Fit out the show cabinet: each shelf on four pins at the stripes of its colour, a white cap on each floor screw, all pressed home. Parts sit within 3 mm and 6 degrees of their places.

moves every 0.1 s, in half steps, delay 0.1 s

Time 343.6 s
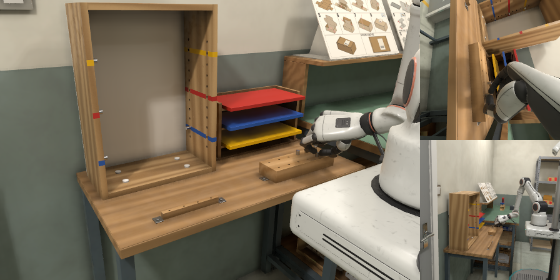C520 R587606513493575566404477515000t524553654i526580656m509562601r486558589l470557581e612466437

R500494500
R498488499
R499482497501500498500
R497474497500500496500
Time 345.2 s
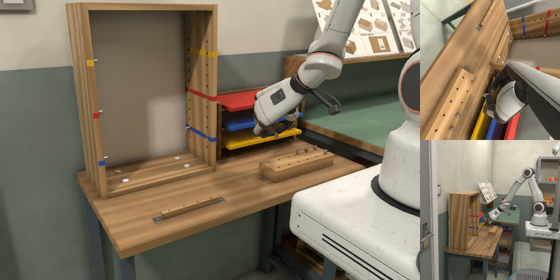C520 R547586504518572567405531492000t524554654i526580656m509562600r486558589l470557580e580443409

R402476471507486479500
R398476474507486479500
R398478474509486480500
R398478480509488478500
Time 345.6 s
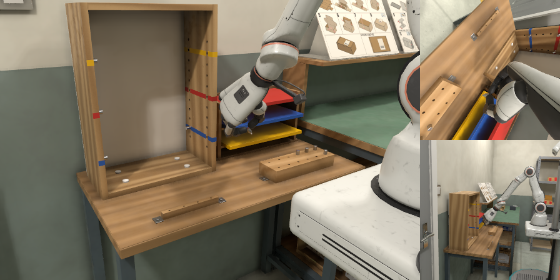C520 R525581498523565573413548485000t524554654i526580656m509562600r486558589l470557580e571442403

R398478484511488479500
R398476495513486480500
R400474505514486478500
R405472523517488477500
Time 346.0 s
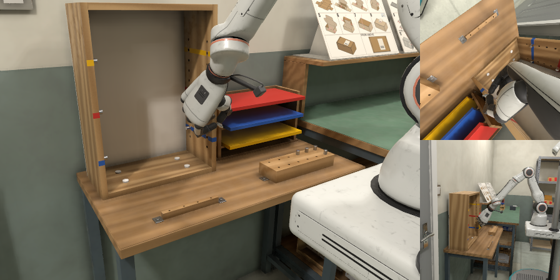C520 R503576495526554580425563482000t524554654i526580656m509562600r486558589l470557580e560445402

R413470541519488476500
R424472561520488474500
R435472575521488472500
R451474579521490472500
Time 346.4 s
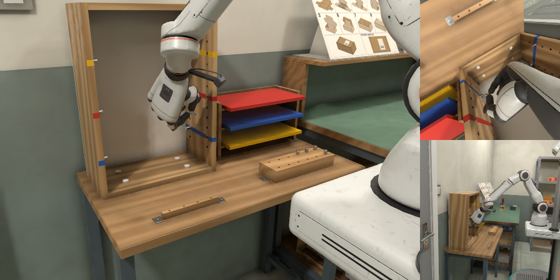C520 R483569504529538588441579486000t524554654i526580656m509562600r486558589l470557580e546453406

R465474583521492472500
R480478576519492471500
R494484565517494470500
R504488547513496475500
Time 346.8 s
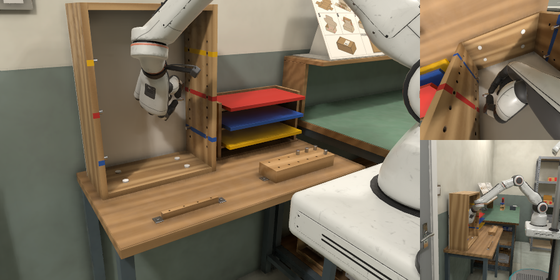C520 R474563521530519593461592494000t524554654i526580656m509562600r486558589l470557580e535465413

R511492531508498482500
R514494517504498491500
R515496511
R513498506
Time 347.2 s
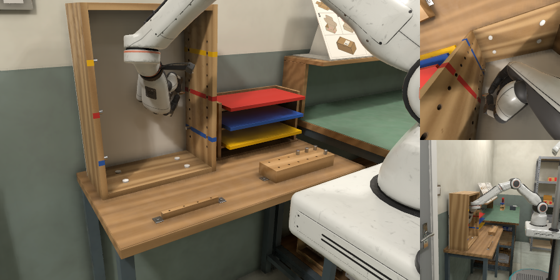C520 R475561529530509595474597499000t524554654i526580656m509562600r486558589l470557580e531471417

hold
hold
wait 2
R504498500
R506498501
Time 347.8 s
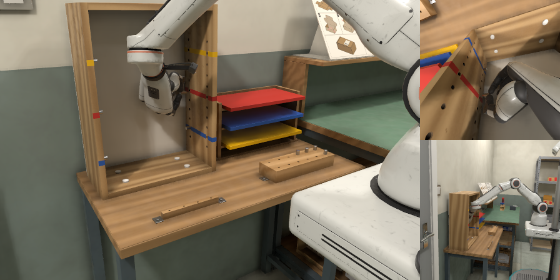C520 R476561530530509595474597499000t524554654i526580656m509562600r486558589l470557580e532470417

R506496501
hold
hold
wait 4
R504494502502502496500
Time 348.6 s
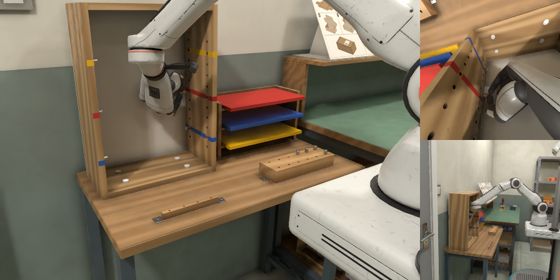C520 R477561530530509595474597499000t524554654i526580656m509562600r486558589l470557580e532470417

R505492504
R505494504501500498500
R508496501
hold
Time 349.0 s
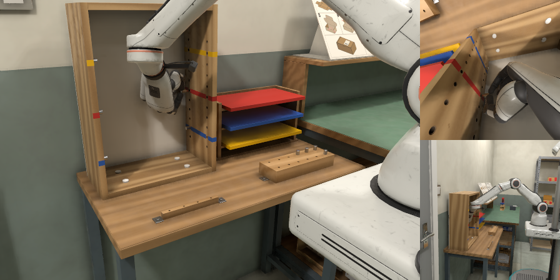C520 R477560531531508595476597500000t524554654i526580656m509562600r486558589l470557580e532471417

hold
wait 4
R502496501t501504499i501496499
Rt501508497i501493497m500500497r500501498l501500498
R506498502t502512494i502489494m500500496r500501496l501501497
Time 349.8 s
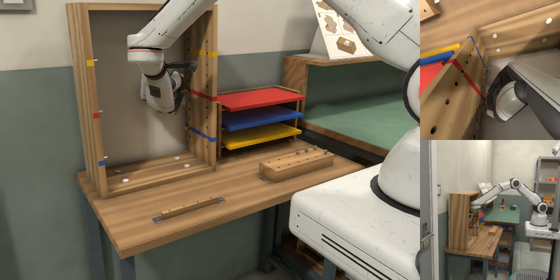C520 R477560531531507595476597500000t524554655i526580657m509562600r486558589l470557580e532470417

R509498504i502488494m500500496l501501497
R513498506t502513494m500500496r500501496l500501497
R513496506m500500496r500501496l500501497
R515498506m500500496l500501497
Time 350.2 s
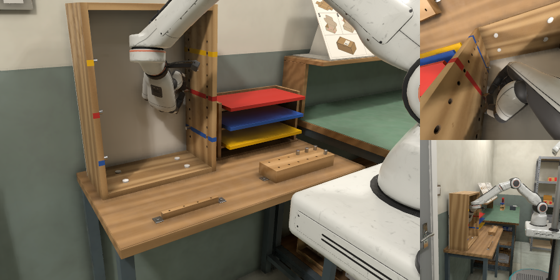C520 R479560531531507595476597500000t524554655i526580657m510562594r486559584l470558576e532470418

R516498509i503487493m500501496r499501497l500501497
hold
Rt502512494m500502498r499502498
hold
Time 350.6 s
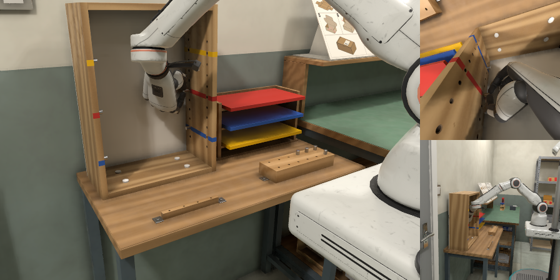C520 R479560532530507595476597500000t524555654i527580657m510563590r486560581l469559573e533470418

hold
R517498507t503518490i503481488m500500501
R519498511t504524486i504475484
R523498512
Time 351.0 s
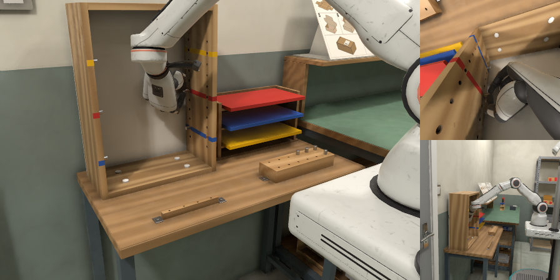C520 R479560532530507595476597500000t524555654i526580657m510564590r485561580l469559573e533470418

R523500512t505525486m500500499
R524500515
R524500515
hold
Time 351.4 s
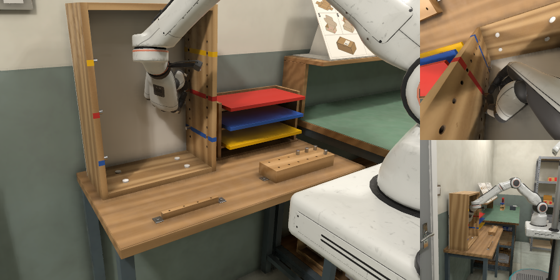C520 R480560532531508595476597500000t524555654i526581657m510564589r485561580l469559573e533469418

hold
R510498507t502513494i502486493
R504498502500500500500t500501500i500499500
R500498500t500499500i500501500
R500496500t500498500i500502500
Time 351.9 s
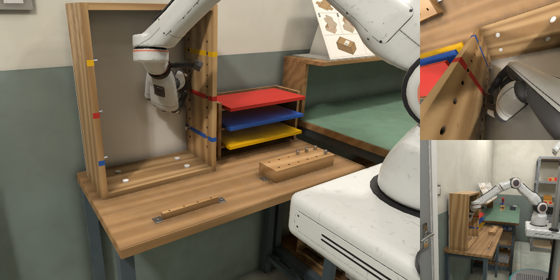C520 R480560532531508595476597500000t523555654i526580657m510564589r485561580l469559573e533470418

R495496496t500497500i500503500
R489492491502500501500t500497500i500504500
R491486492503500503500t500492500i499507500m500499506r500497504l501498503
R498480495505500504500t501493500m500499508r501496505l501497505
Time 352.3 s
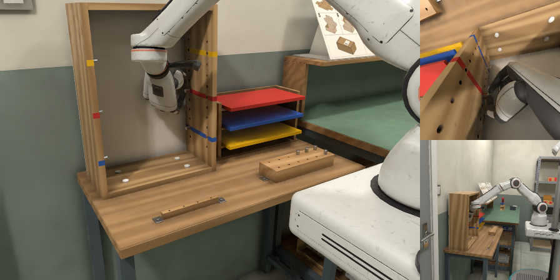C520 R479559532531507595476597500000t523552654i526583657m510564589r485561580l469559573e533470418

R505480498m499499508r500497509l501497508
R508486501502500501500m499500509r500499507
R511492505t500499500m499499508r500500506l501500505
R511498505m500500503
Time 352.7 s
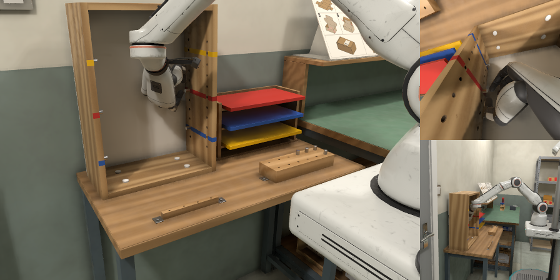C520 R478556531531506595474597503009t524545654i525589657m509562599r486557589l469556580e534468416

R515498506i500499499m500500503r500500503l501500503
R518498510
R522500514r500500502
R524500515
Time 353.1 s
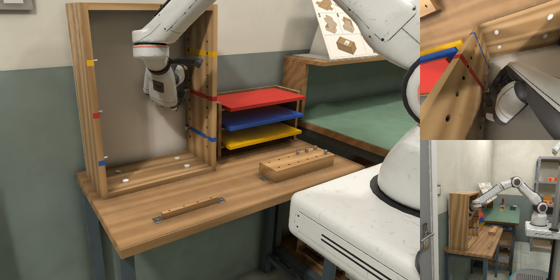C520 R480556532530505595474596503010t524545654i525590656m509562604r486557593l470556584e534467417

R525500513
Ri500498502
R523500512
hold
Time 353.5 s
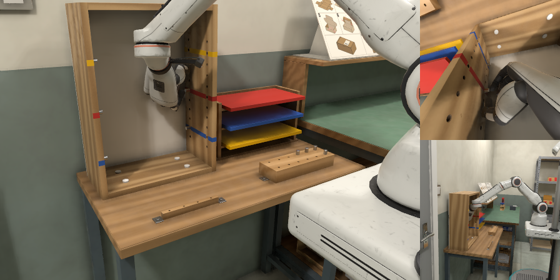C520 R480556532530506595473596502010t524545654i525590655m509562605r486557594l470556584e535467417

R521500511i500497503
R513498506501500498500
R503498499i500497503
R498496499502500501500
R493496497t500502500i500496500
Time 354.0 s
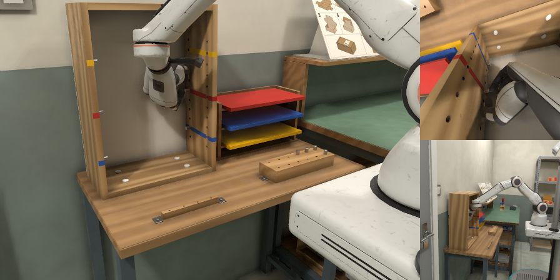C520 R479556532530507595473596502009t524545654i525589657m509562605r486557594l470556584e535467416

R486496492503502503500i500496499
R479500482504504506500t501508497i502491495m500500497r500500497l500500498
R484502471506508516500t502513495i503487493m500500495r500500496l501500496
R496504464508514523500t501513495i502487494r500500496
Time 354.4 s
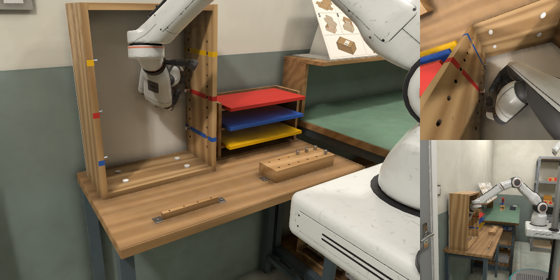C520 R476556529532506595469595505001t525550653i526582655m509562603r486557592l470556583e533468416

R508510456509520525500t501508498i501494498m500500495r500500496l501501496
R518516447510522528500t499492504i498510505m500500503r500500503l500500503
R532520442509522530500t499491504i498510505m500500503r500500503l500500503
R542522438507524529500m500502505l500499503
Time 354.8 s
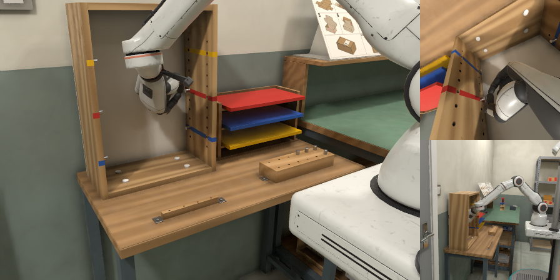C520 R478559518545507589452586517000t525554652i526580655m509561601r486557591l470556582e533466412

R551524437508524527500m500500503r500500502l500500502
R556528439508524527500m500500503
R564530443508524527500
R569530445508526527500
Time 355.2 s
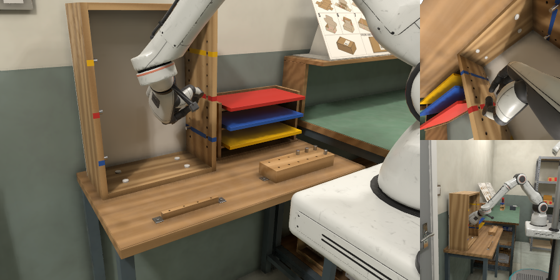C520 R488565506556513582440574529004t524548654i525585657m509562604r486557593l470556584e535460406

R575530452506526527500
R578530460506526527500
R584528471509526525500
R586528482509526525500
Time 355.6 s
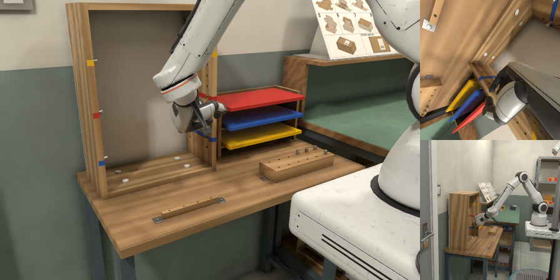C520 R507573494568522570432557547004t524548654i525585657m509562605r486557594l470556585e539456403

R589528495509526525500
R592526504509526525500
R585524515510526526500
R585524521510526526500
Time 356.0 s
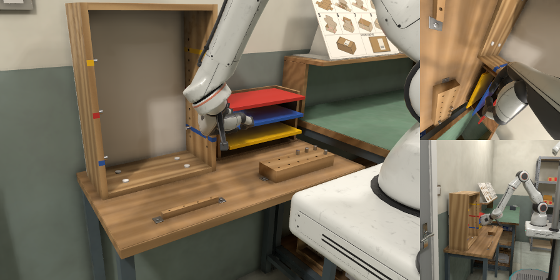C520 R526580493575532558433540563004t524548654i525585657m509562605r486557594l470556585e544454405

R581524528510524526500
R580522532510524526500
R580520537511524524500
R576520537511522524500
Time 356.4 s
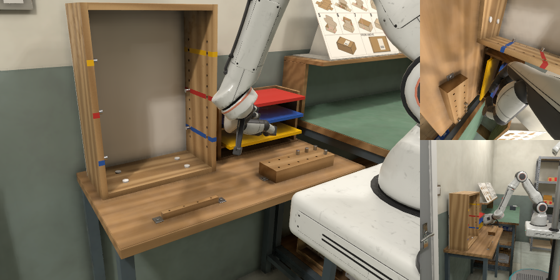C520 R544586499577544547441521578004t524548654i525585657m509562605r486557594l470556585e548454412

R574522536512522527500
R571522537512522527500
R565520537512522527500
R561520535512522527500
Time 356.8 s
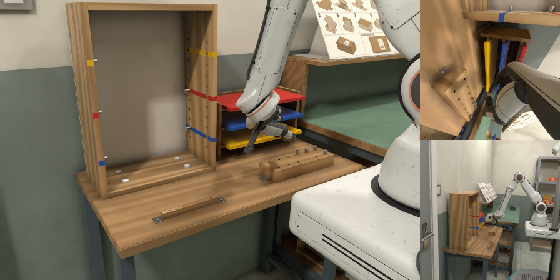C520 R559591507574556538453503588004t524548654i525585657m509562605r486557594l470556585e554456420

R556522531512522527500
R552524527512522527500
R539522521512518527500
R529520514511516524500
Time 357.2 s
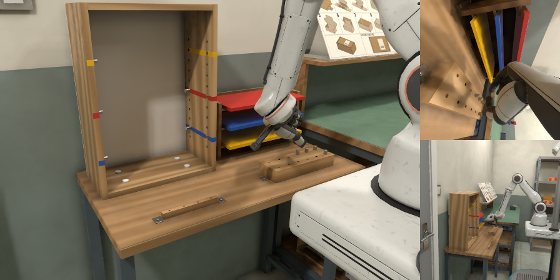C520 R571597513567568531470487594004t524548654i525585657m509562605r486557594l470556585e559459427

R518518510509514519500
R509516504507510514500
R503512499505504509500
R501510498
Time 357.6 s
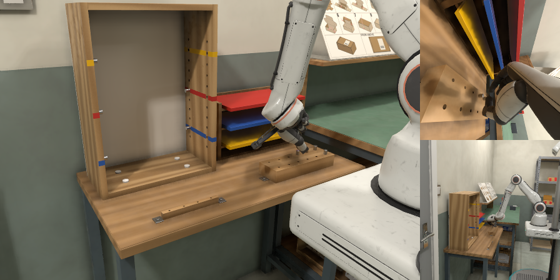C520 R574602515560575529481478596004t524548654i525585657m509562605r486557594l470556585e561462431

R503506499
R501504498
R501500498
hold
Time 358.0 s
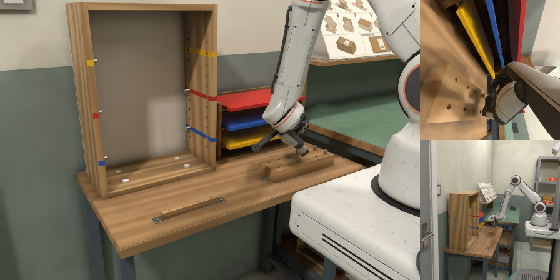C520 R574603515560575530481477596004t524548654i525585657m509562605r486557594l470556585e561463433

hold
hold
hold
hold
R499498497
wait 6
R503506499500502500500
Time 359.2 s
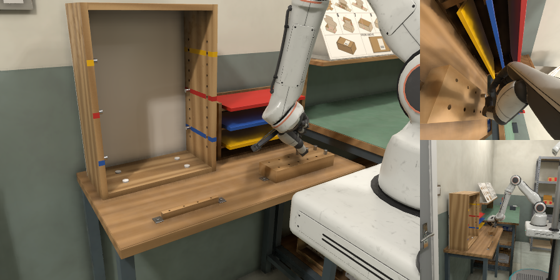C520 R573603515560575530481477596004t524548654i525585657m509562605r486557594l470556585e560463433

R503514499
R502514501
R501512498
R501506498
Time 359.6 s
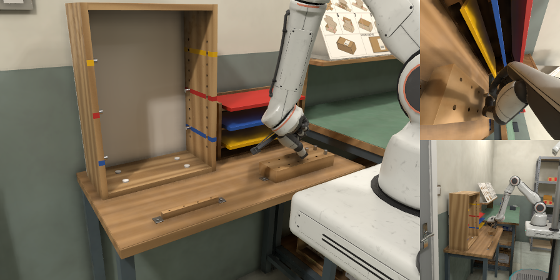C520 R574606515560575529482477596004t524548654i525585657m509562605r486557594l470556585e560465434

R501502498
hold
Rt500503500i500497500
Rt500505500i501495500
Rt500505500i501495500
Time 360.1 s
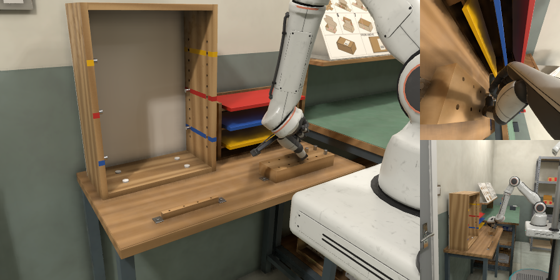C520 R574607515560575529482477596003t524549654i525585657m509562605r486557594l470556585e559466435

Rt500504500i501494500
Rt500503500i500500499
Rt500498500i500499499
R501500498t500500499i500498498m500500498r500500498l500500498
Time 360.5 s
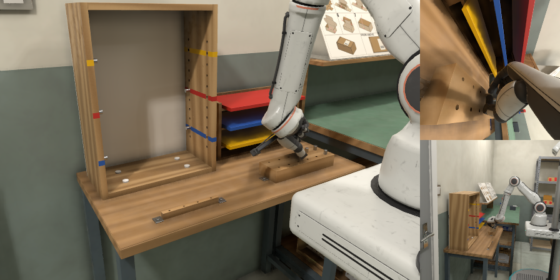C520 R574607515560575529482477596000t524553655i526580658m509562605r486557594l470556585e559466435

Rt500499499m500500497r500501497l500500497
Rm500500496r500501497
Ri500498500m500500497r499501497l501501498
hold
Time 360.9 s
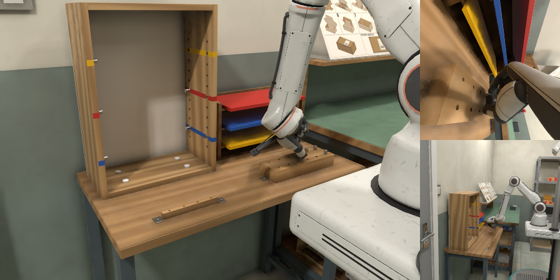C520 R574607515560575529482477596000t524552654i526580656m509562602r486558591l469556582e559466435

Rm500500498l501500499
Rr500500499l500500499
hold
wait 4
R503498499
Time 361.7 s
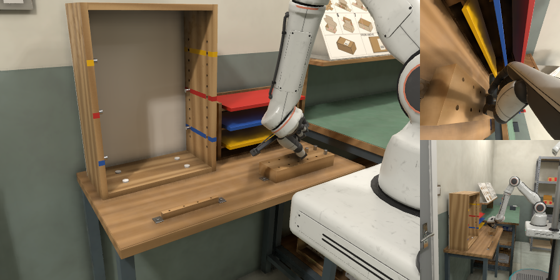C520 R573607515560575529482477596000t524553654i526580657m509562600r486558589l469557580e559466435

R503494499
R501488498
R501482498t500501500
R498474499500498496500
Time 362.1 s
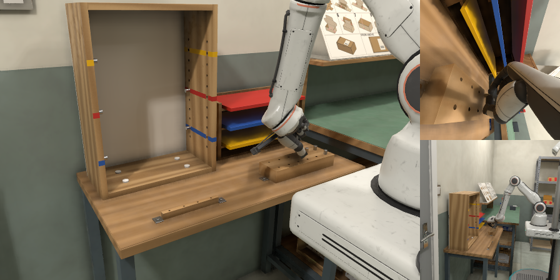C520 R574605515560575529482477596000t524552654i526579657m509562599r486558589l469557580e560465434

R497468497498494490500
R489464491496490483500i500499499
R478464484495486476500
R464462478495482472500
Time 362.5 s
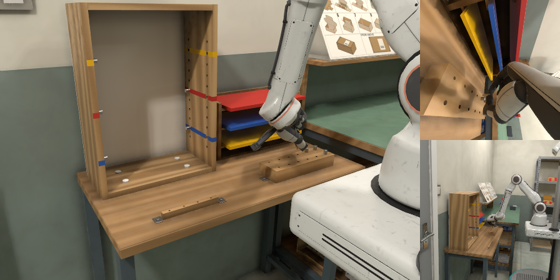C520 R572598514565569531474481595000t524552654i526579656m509562599r486558589l469557580e560461430

R452460471494480469500
R441458464494480469500
R435456459495480472500
R429454457495480472500
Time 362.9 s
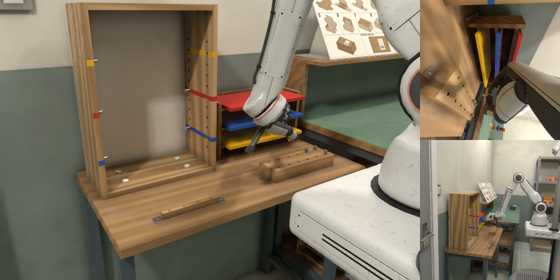C520 R561589508574555539457493590000t524552654i526579656m509562599r486558589l469557580e555457422

R428456456495480472500
R421454455496478470500
R419454455494478469500
R416452457495478472500
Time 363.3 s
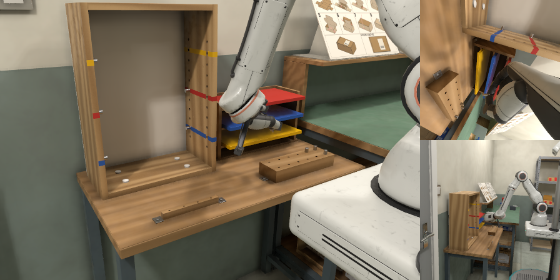C520 R544578499577539550443508582000t524552654i526579656m509562599r486558589l469557580e549454412

R416452462494478473500
R415450470494480473500
R411448479497480472500
R412450488497480472500
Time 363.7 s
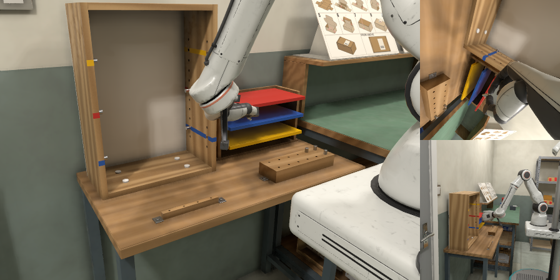C520 R525567491574525562433524570000t524552654i526579656m509562599r486558589l469557580e546451402

R412448497496480474500
R415446509498480475500
R417446521498480473500
R421448531498480473500
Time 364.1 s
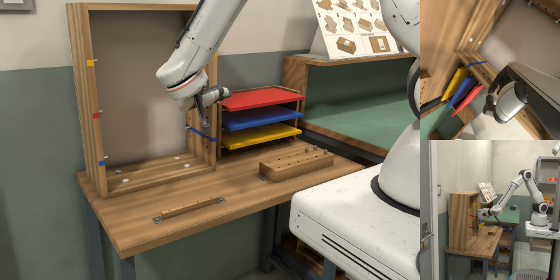C520 R505555492568512572430540559000t524552654i526579656m509562599r486558589l469557580e544451398

R424448539498480473500
R433448550500480474500
R438448558500480474500
R444448565498480473500
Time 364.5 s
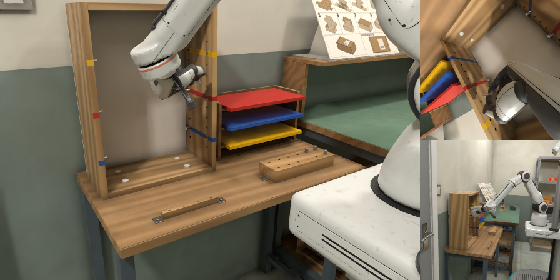C520 R488543502558499581432555549000t524552654i526579656m509562599r486558589l469557580e540454399

R449450567499480471500
R459454570500480470500
R467458571500480470500
R482466562500482470500
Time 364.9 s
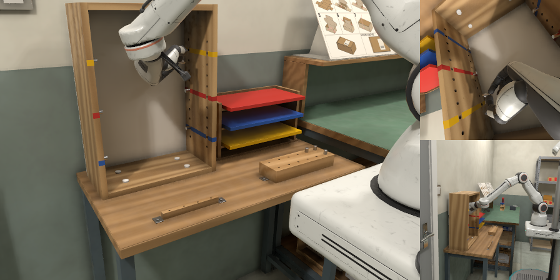C520 R476533518545488588441570540000t524552654i526579656m509562599r486558589l469557580e538457404

R494474550499484471500
R507486535499486476500
R514492523499490482500
R514496513499496491500
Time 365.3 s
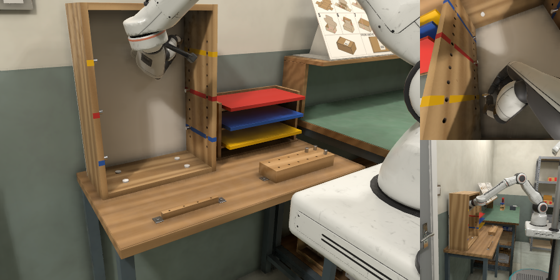C520 R474528528533481593453581534000t524552654i526579656m509562599r486558589l469557580e538459408

R513498506
R511500505
hold
R504498500
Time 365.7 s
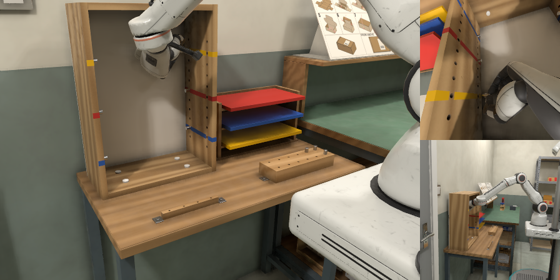C520 R476528530531480593454583533000t524552654i526579656m509562599r486558589l469557580e539458409

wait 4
R504498500
R506496501
hold
hold
